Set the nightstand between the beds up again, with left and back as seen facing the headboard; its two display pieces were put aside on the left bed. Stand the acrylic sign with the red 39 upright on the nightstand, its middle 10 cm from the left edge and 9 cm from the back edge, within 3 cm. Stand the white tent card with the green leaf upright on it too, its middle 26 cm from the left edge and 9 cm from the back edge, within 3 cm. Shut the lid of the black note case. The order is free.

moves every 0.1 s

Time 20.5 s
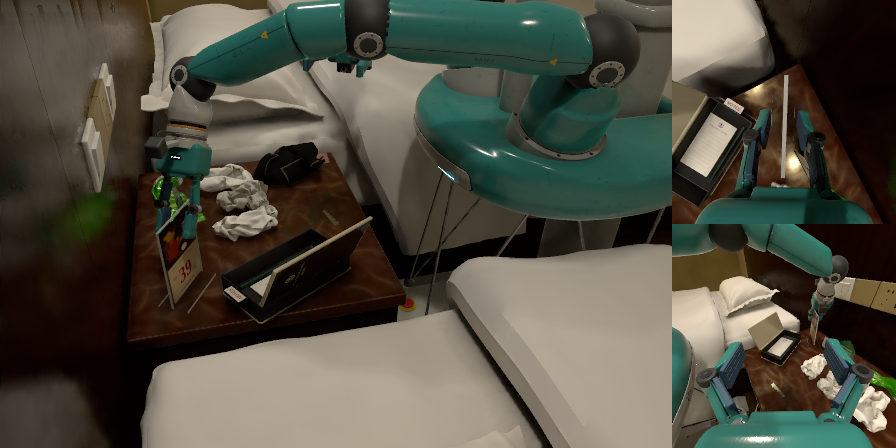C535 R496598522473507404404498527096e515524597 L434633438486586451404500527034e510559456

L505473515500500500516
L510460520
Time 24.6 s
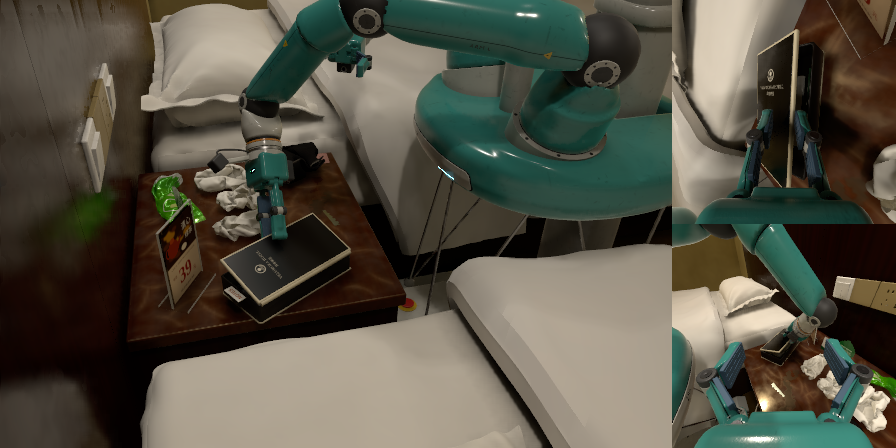C535 R496598522473507404404498527096e515524597 L471647452513573433445561557028e511556466

L497508503499500500500
L497505503
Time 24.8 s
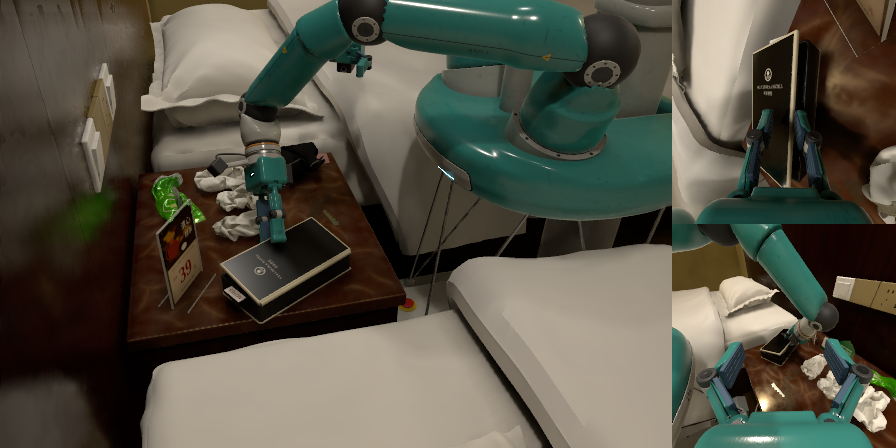C535 R496598522473507404404498527096e515524597 L470649453513573433445562556028e511558467

L498503503
L498501503
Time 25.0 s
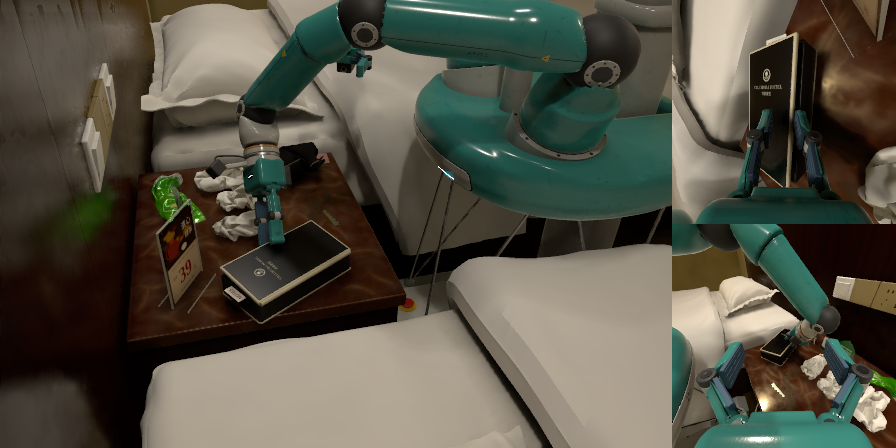C535 R496598522473507404404498527096e515524597 L469650453513573433445562556028e511560468

L498501502
L498500502
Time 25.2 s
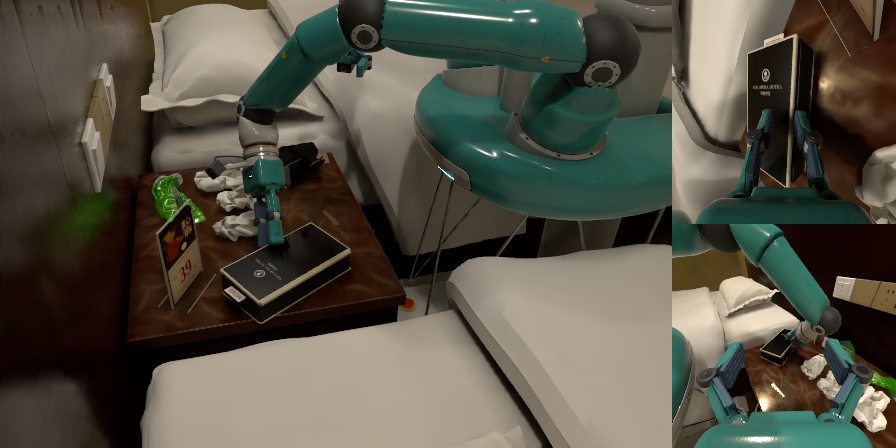C535 R496598522473507404404498527096e515524597 L469650454513573433445562556028e511561468

L498499503
L497499504
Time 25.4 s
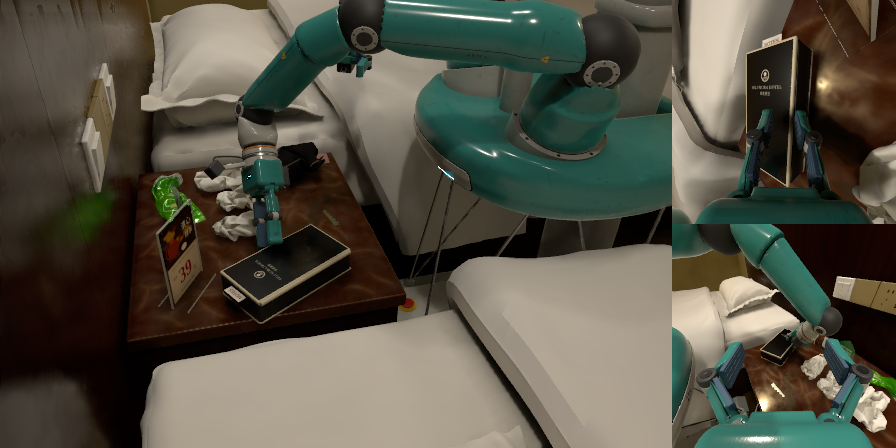C535 R496598522473507404404498527096e515524597 L469650455513573433445562556028e511562469

L496498504
L497498503
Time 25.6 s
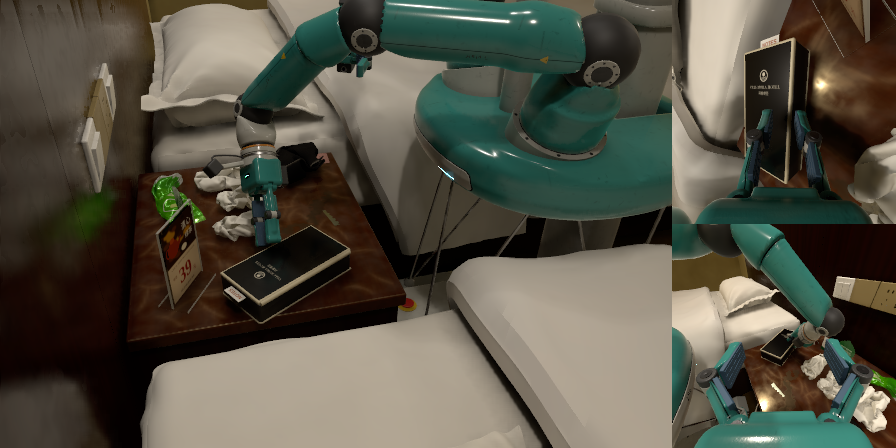C535 R496598522473507404404498527096e515524597 L468650455513573433445562556028e511562470

hold
hold
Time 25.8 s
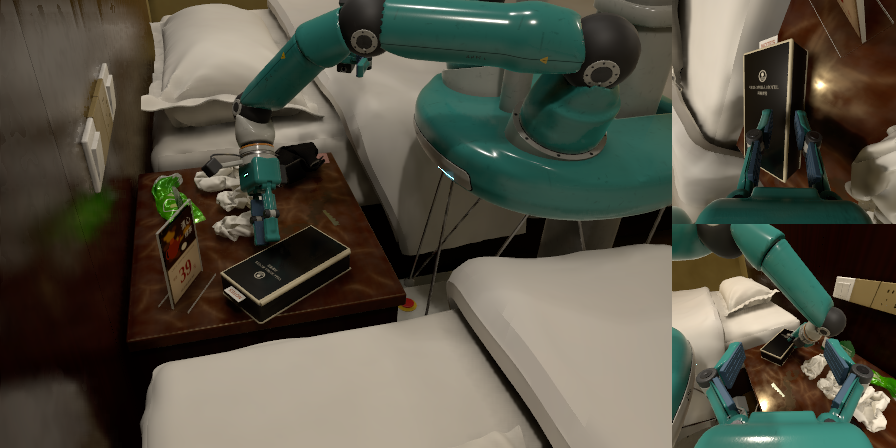C535 R496598522473507404404498527096e515524597 L467650456513573433445562556028e511563470

hold
L500488501500500500510
